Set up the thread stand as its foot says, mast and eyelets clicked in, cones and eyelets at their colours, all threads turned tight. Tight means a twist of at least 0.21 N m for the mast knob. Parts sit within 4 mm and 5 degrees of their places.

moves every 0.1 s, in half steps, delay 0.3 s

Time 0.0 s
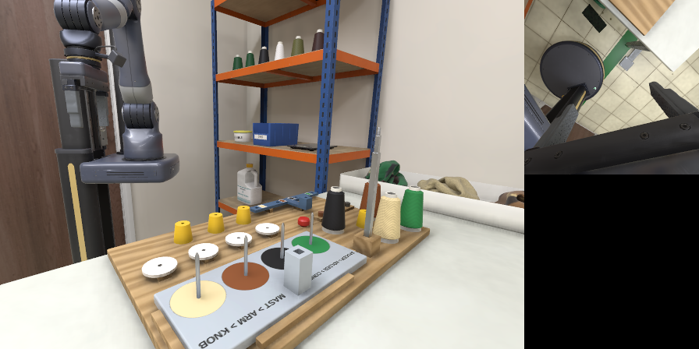C512 R400505402500600500511500401110e389408476

hold
B503498500
B511494500
B522489500
B533483500
B542478500
B549475500
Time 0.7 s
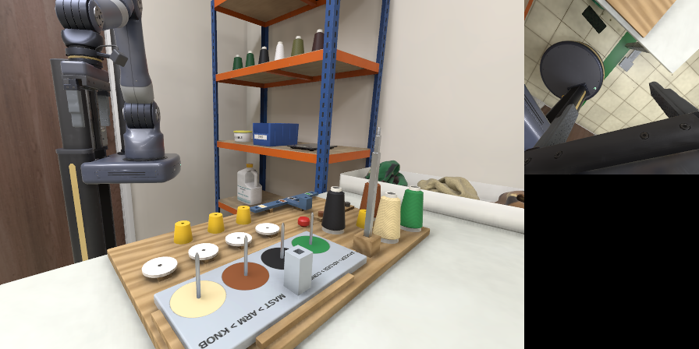C512 R405505400500600500511500401110e394408475

R502500499 B554472500
B555471500
B556471500
B553473500
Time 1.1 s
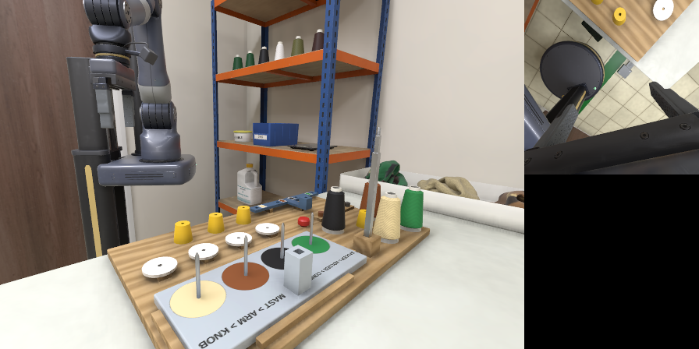C512 R427505392500600500511500401110e416408466

B550474500
B543477500
B535482500
B525487500
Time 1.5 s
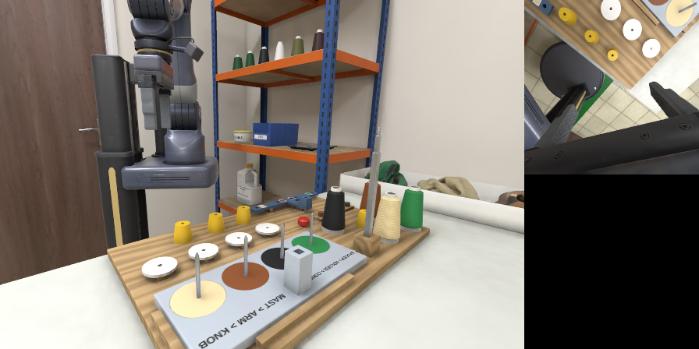C512 R452505383500600500511500401110e441408457

B514493500
hold
hold
hold
